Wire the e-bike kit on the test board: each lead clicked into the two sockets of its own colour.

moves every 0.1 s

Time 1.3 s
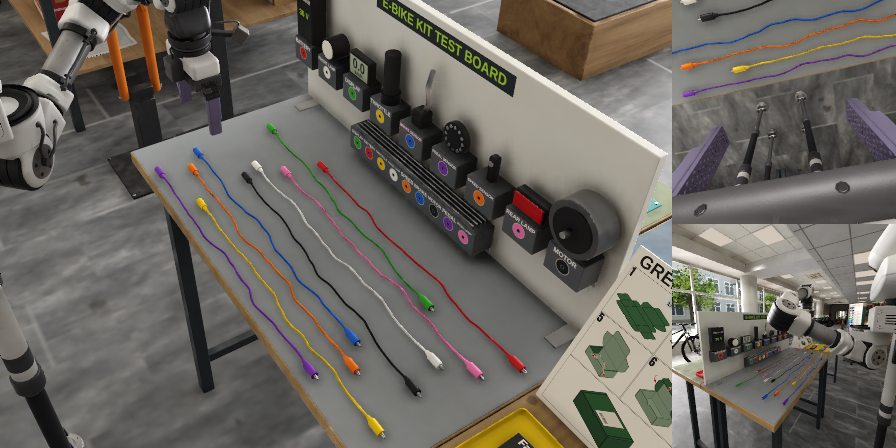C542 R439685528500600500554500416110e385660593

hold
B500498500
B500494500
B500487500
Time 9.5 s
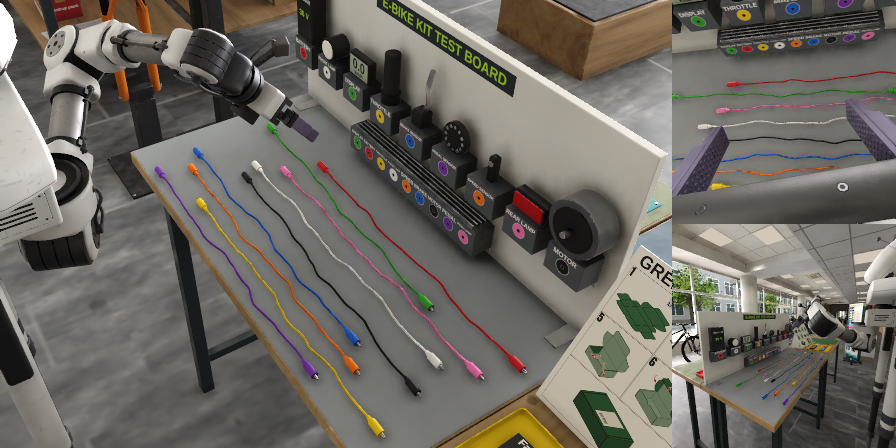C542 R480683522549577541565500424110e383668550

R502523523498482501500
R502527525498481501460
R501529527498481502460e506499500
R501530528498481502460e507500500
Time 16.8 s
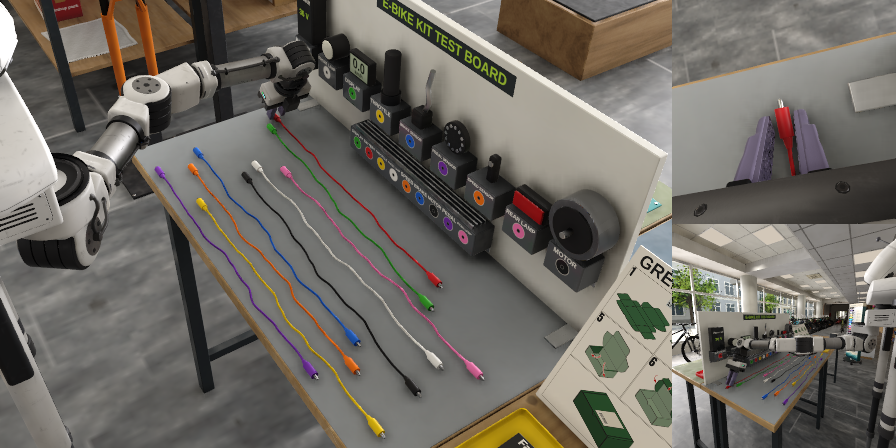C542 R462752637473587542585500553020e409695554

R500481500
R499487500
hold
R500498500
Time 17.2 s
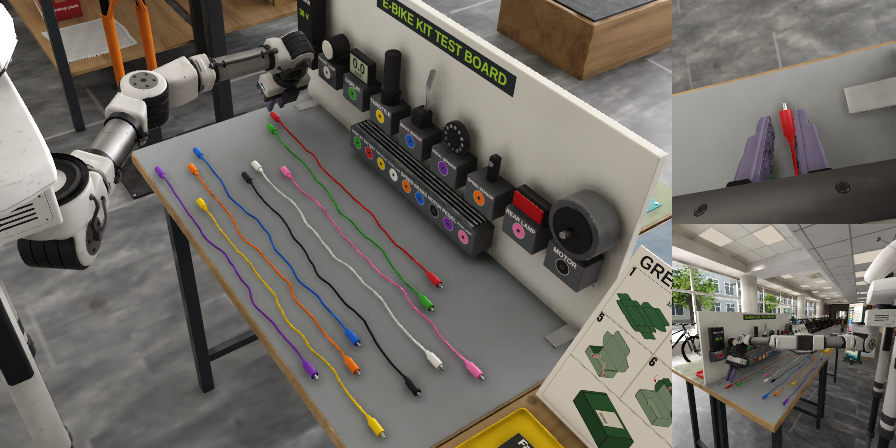C542 R462748636473587542585500553020e408692554

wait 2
R501499500500502500500
R501497500500505500503
R501495501500511500500
R501493501500516499504e479491503
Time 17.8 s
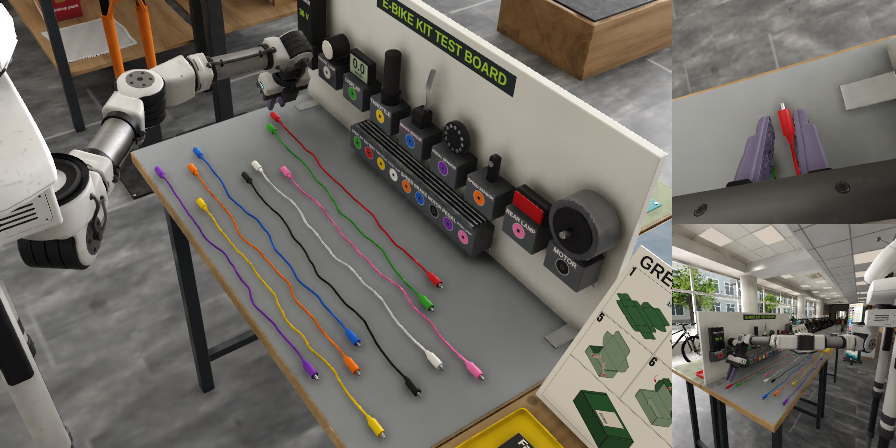C542 R463747636476587544589500546020e406692554

R501492501500518499500
R503490499500519500500
R507492493500520500500
R511493486500521500500
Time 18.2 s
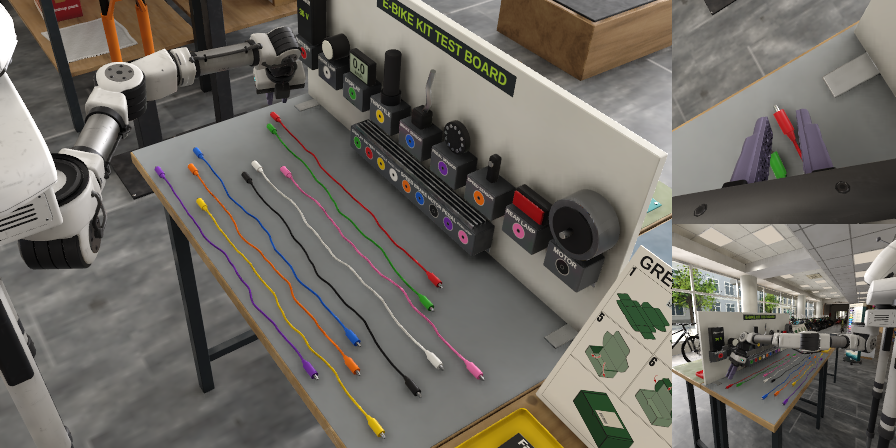C542 R464743636489587549598500521024e396688555

R515494476500520500500e478493500
R520494469500520500500e481492499
R522495465500520499500e482494499
R522496464499520499500e485496499
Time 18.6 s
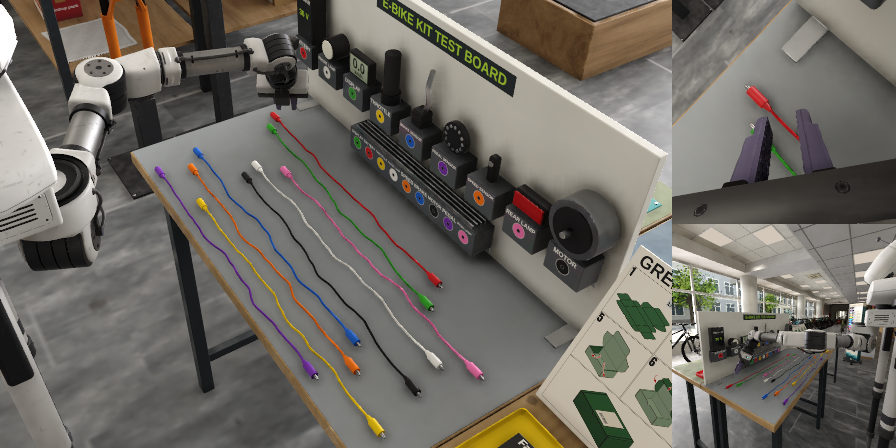C542 R471741624503586550600500493024e388686555

R522495464499520500500e488497499
R522495464500520500500e491496499
R522495464500520500500e492497499
R521495464500520500500e493498499
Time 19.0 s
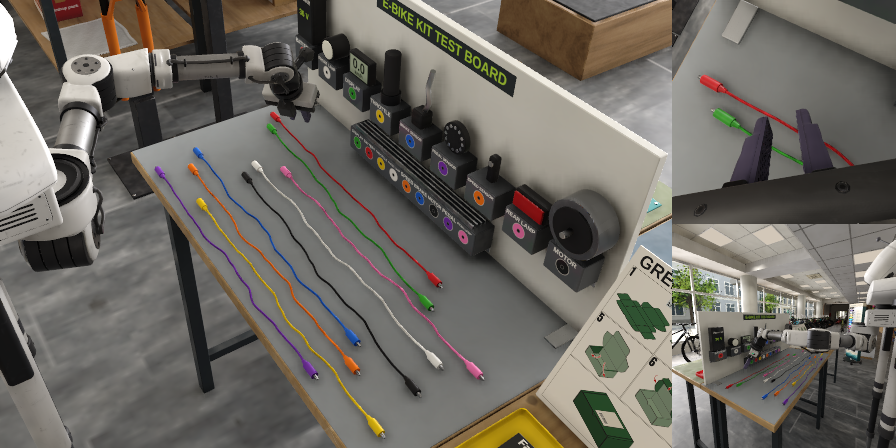C542 R480740609517586547594500466024e384684554

R521495464500520500500e494498499
R522496464500520500500e498501500
R522496463499520500500e499500500
R522497463499520499500e499501500
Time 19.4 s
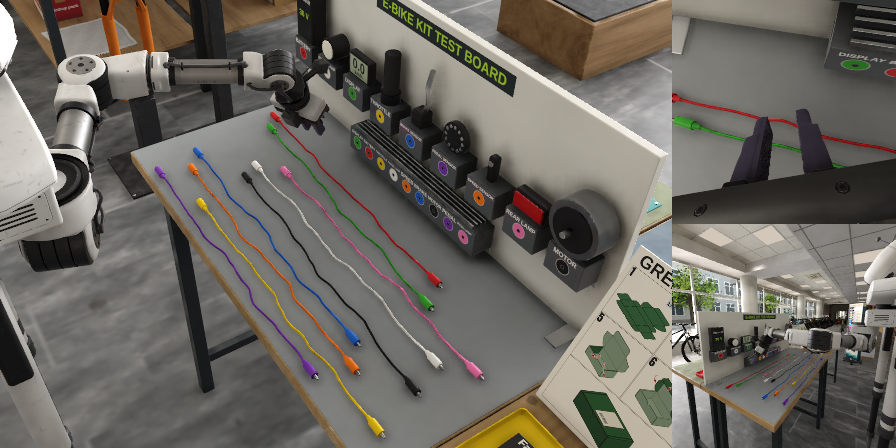C542 R489738595529587541581501441024e382684554

R521497463500520499500e500500500
R521497463500520500500
R521497462500520500500
R521498462499520500500
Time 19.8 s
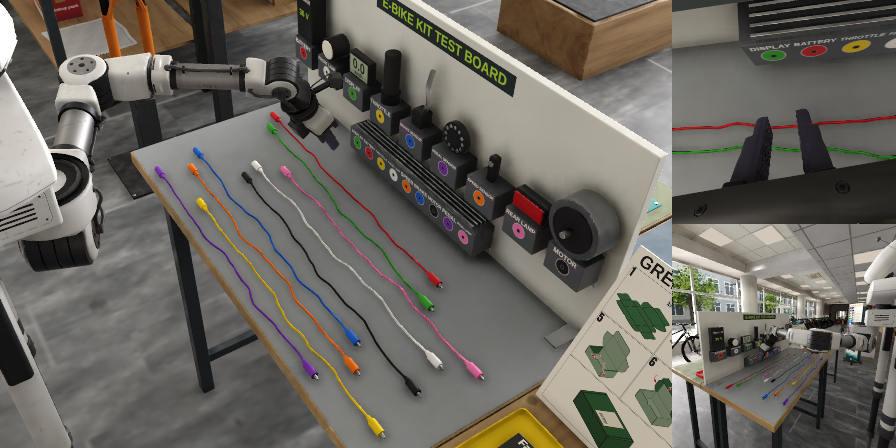C542 R497737580539586531561500421024e383685554

R521499462499520500500e508503501
R521499462500520500500e510502501
R520499462500520500500e511503501
R520500462500520500500e513505501
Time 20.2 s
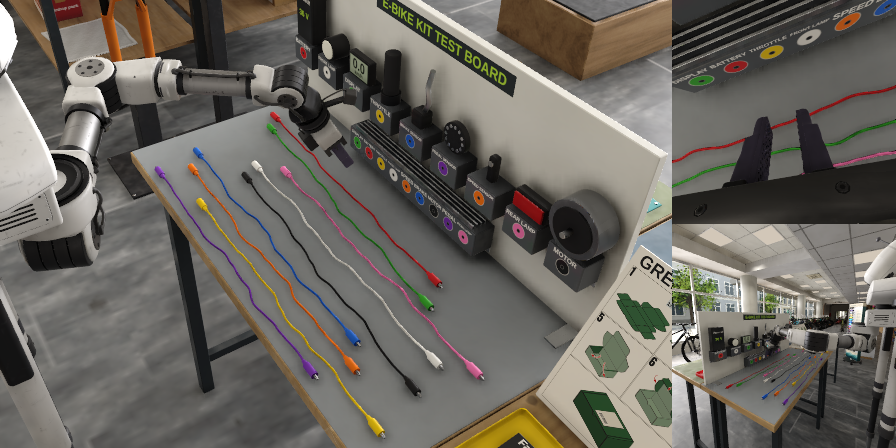C542 R505736564546587519537500407024e387686555

R520500463500520500500e515505501
R520500462500520499500e516507501
R520500462499520499500e516508501
R519502461500520500500e520507500
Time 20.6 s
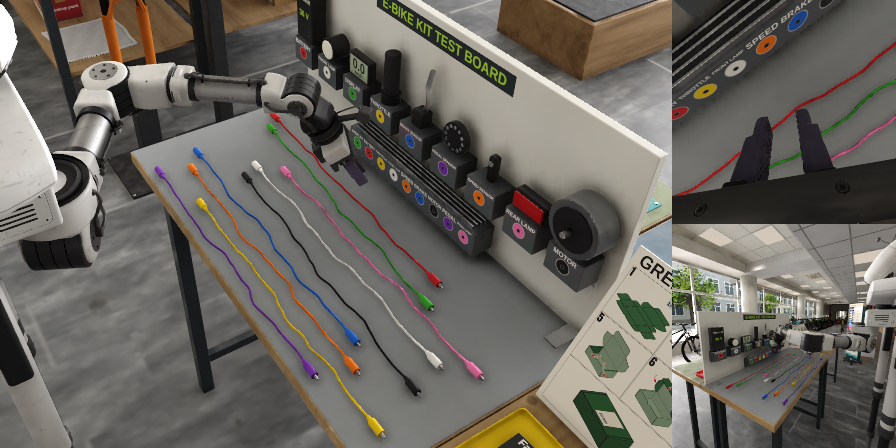C542 R512736551550587507513500401024e393689555

R519502462500520500500e521508500
R519502462500520500500e522506499
R519501463500520500500
R519503462500520500500
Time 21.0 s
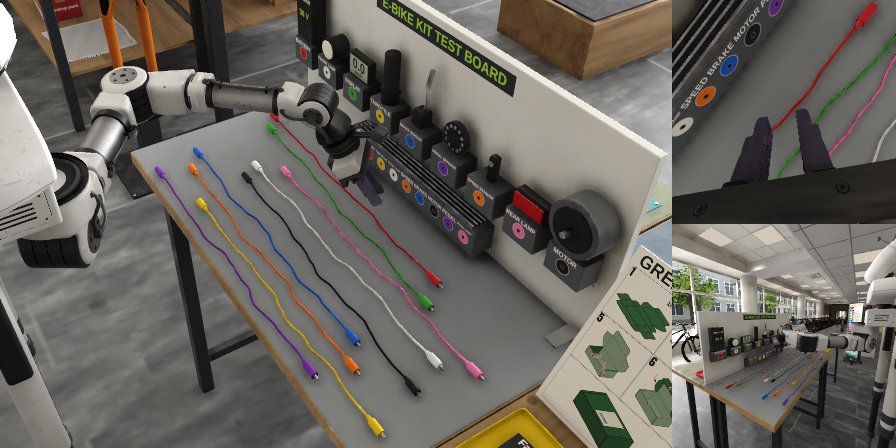C542 R521737533549587491481500402024e402691555

R519502462500520500500
R518503462500520500500e528508495
R518502461500520500500
R518502462500520500500
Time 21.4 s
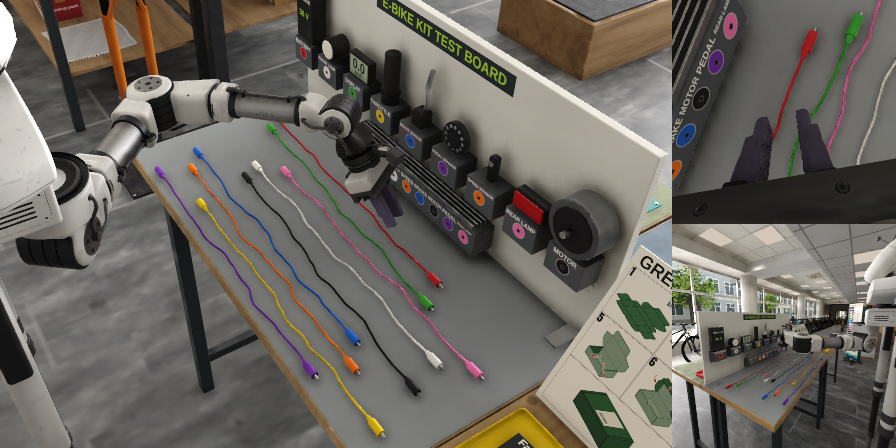C542 R527738520545587479458500409024e414695552

R518505464499520500500e531508491
R518507468499520500500e529508490
R518511473500520499500e531511488
R518514477500520499500e530513487
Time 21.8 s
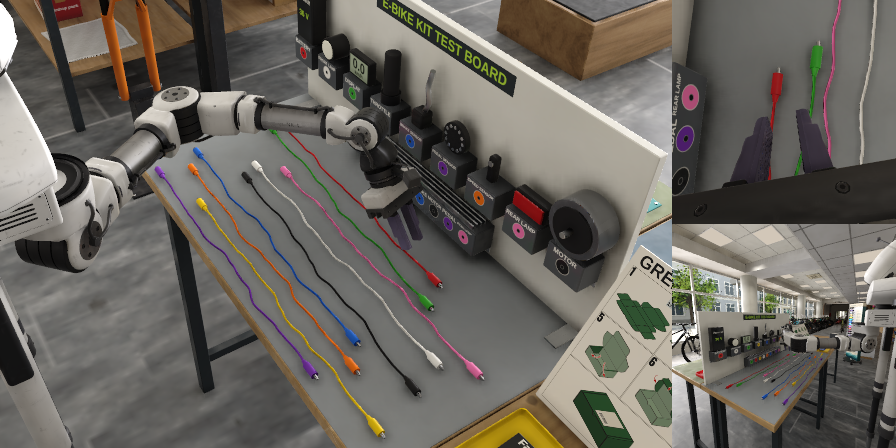C542 R534740506537587467434500425024e427698548

R517518482500519500500
R516519486500517500500
R512514491500513500500
R508509494500509500500
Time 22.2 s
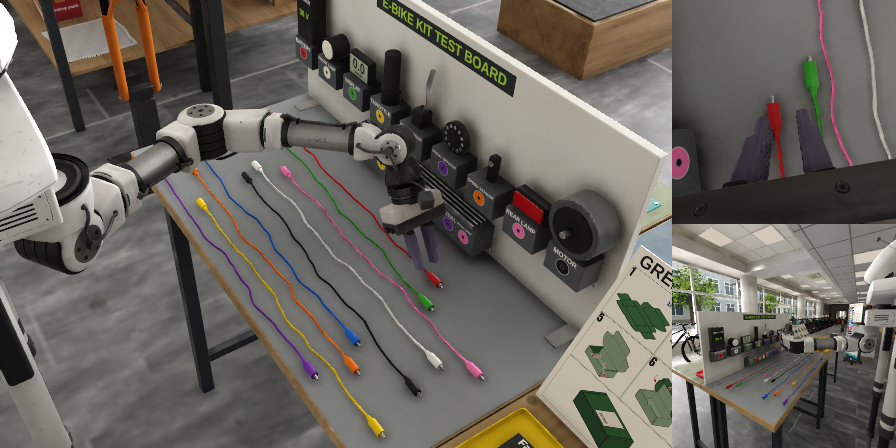C542 R541747498527587458416500446024e437704543

hold
R502501499
R500500500
hold
hold
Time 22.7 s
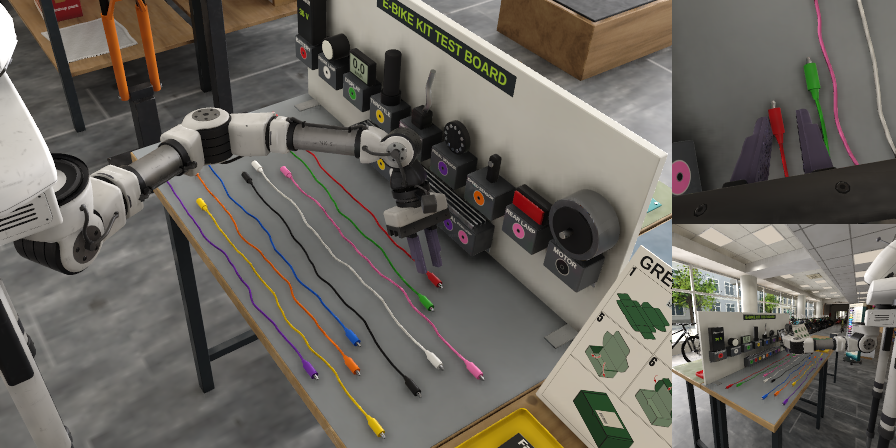C542 R542748497525587457414500449024e439704541

R503504501
R506509501
R508515501
R507518501
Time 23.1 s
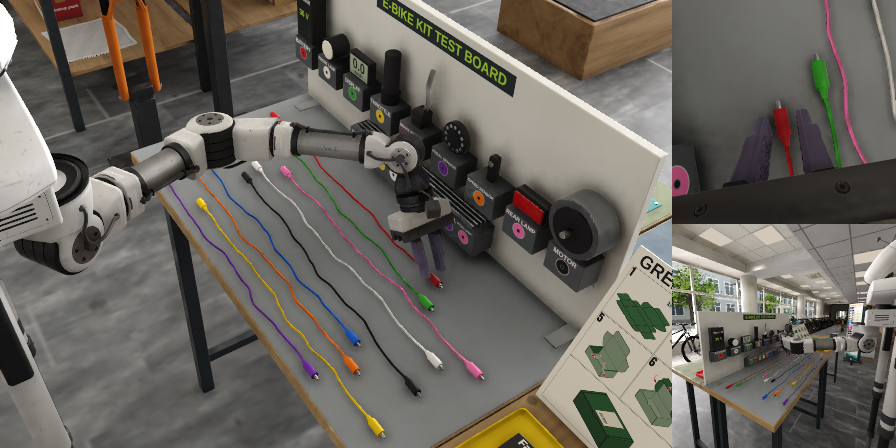C542 R545752498525587457414500449024e440706540

R504517501e501505498
R501513500
R500506500
hold
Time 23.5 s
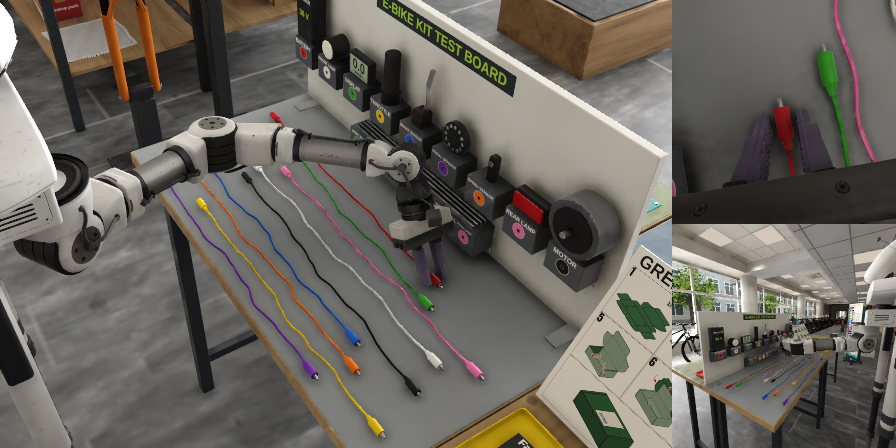C542 R545757498526587457414500449024e441708540

hold
R500501500500500500476
hold
hold
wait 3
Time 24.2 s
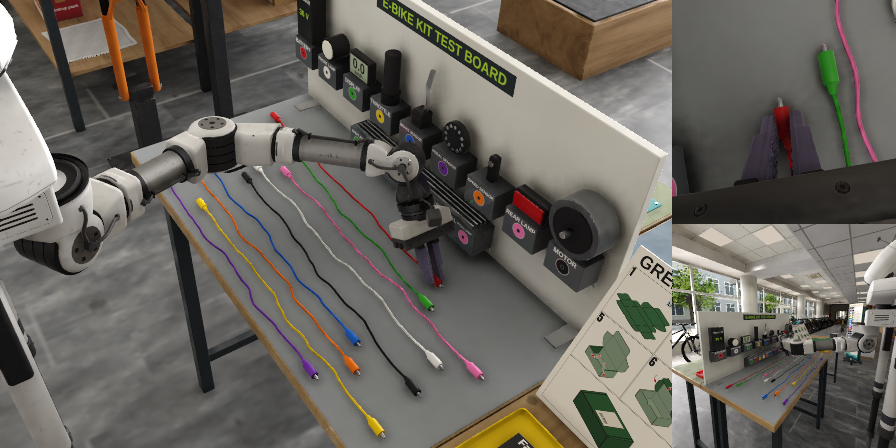C542 R545757498526587457414500449012e441708540

R498499500500499500500
R496495500500496500500
R491487503500492500500
R484478505500487500500
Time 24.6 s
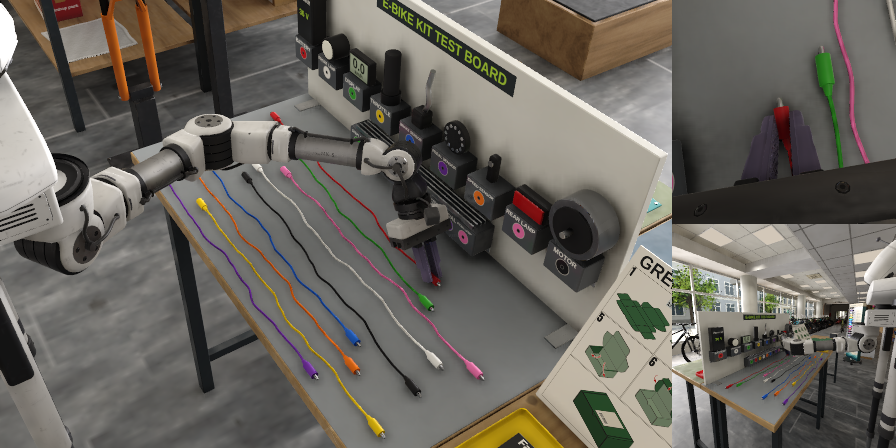C542 R544755498528587458417500444012e438707541

R476470507500484500500
R468466507500483500500e462477520
R462464508500483500500
R459464509500483500500
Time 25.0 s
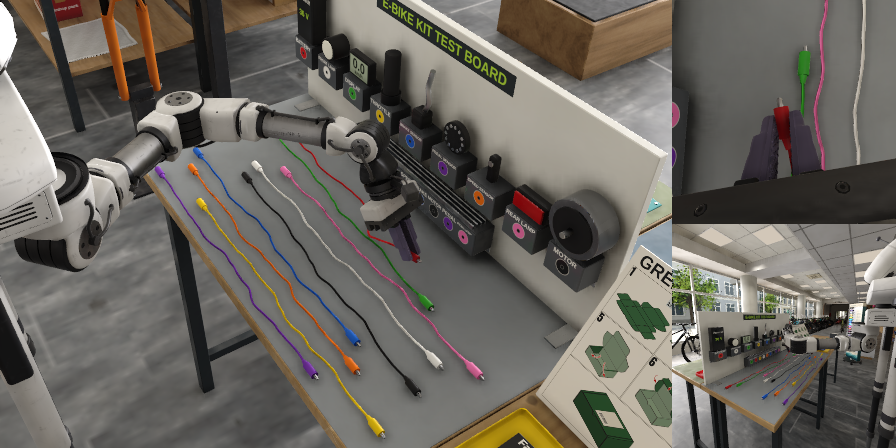C542 R534744501536587465430501428012e424699549

R457466512499483501500e453475514
R457469517499483501500e451475511
R457473524499482501500e449479508
R459479531500482501500e449483505
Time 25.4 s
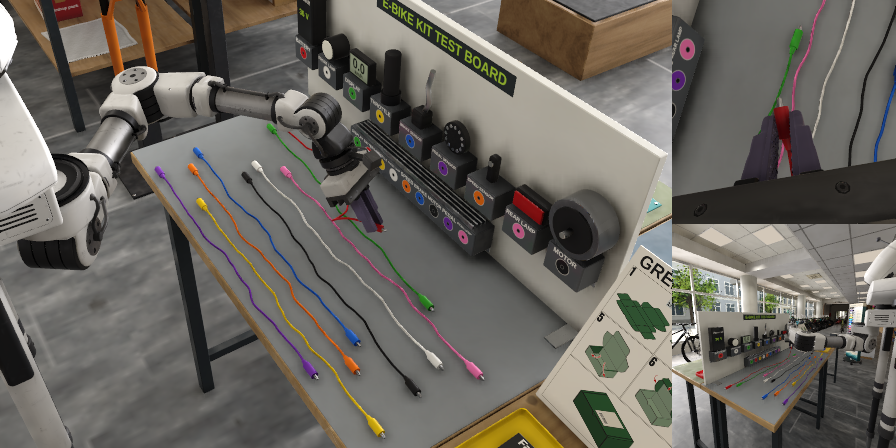C542 R514729508544586476453500412012e404689554

R461485538500482500500e448488502
R463491543500482500500e450492499
R466495547500482500500e453497497
R469499549500482501500e457500496
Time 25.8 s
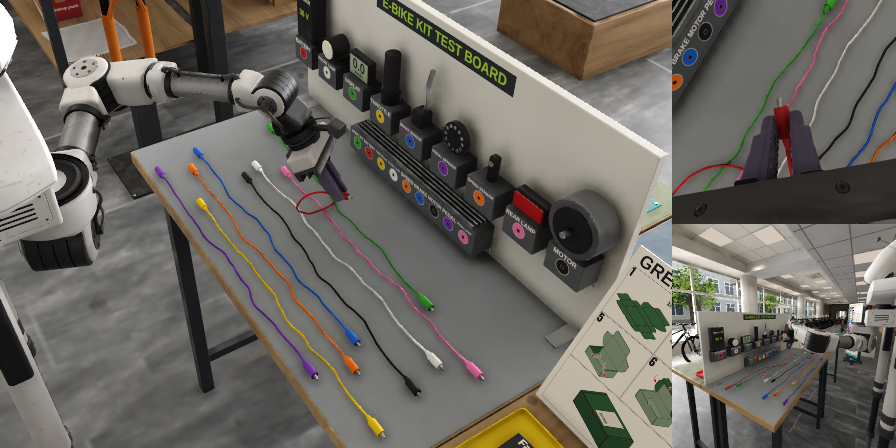C542 R499725525549586488476500403012e383686554

R472502551500483501500e462501495
R475505553500483500500e467501494
R480508554500482500500e474500494
R486510554500481500500e485502496
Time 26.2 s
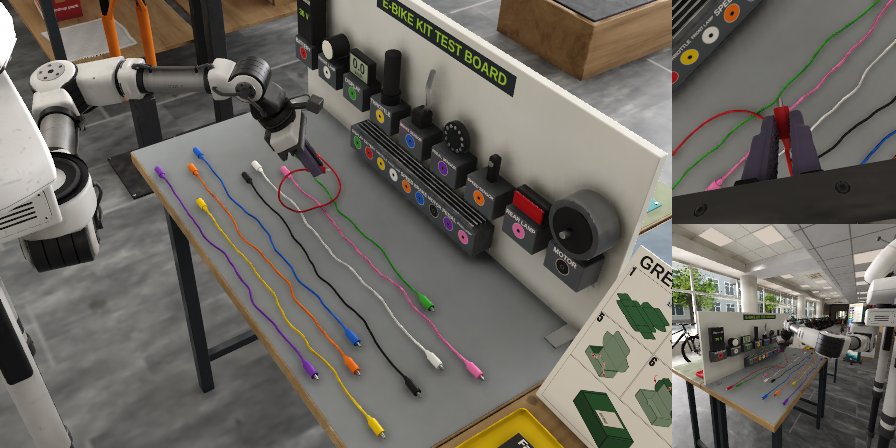C542 R489727546550586500501500400012e370686552

R498513552500480501500e500502500
R512518548500481500500e516502504
R524523542501482500500e527501506
R531525537501482500500
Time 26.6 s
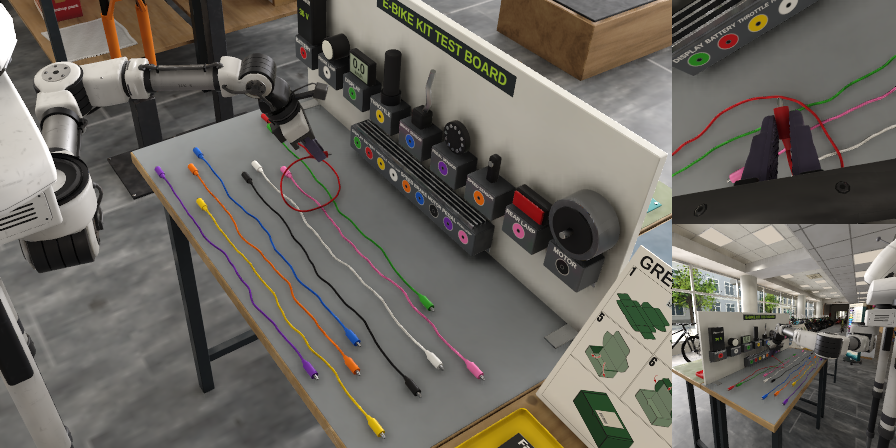C542 R492733566548587513527499404012e374687553

R532527530500482500500
R529528524500483500500
R522525517501486500500
R514518510501490500500
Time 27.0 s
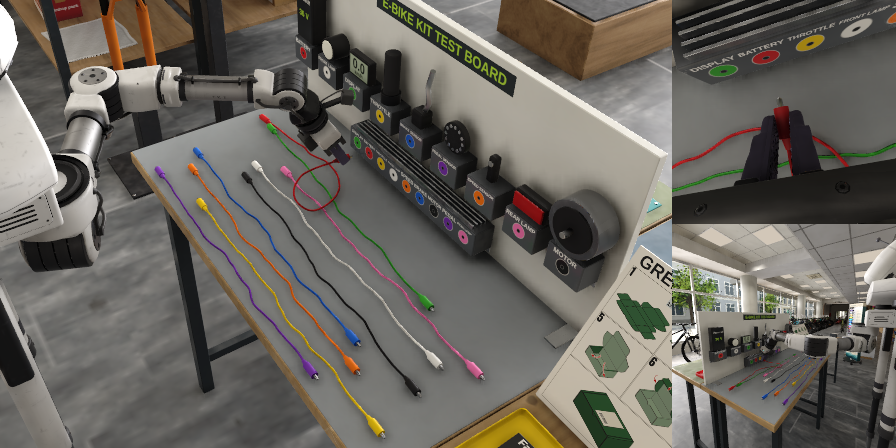C542 R503743575544587523546499411012e387691555

R508510505500494500500e511499500
R503504502500497500500e504497500
hold
hold
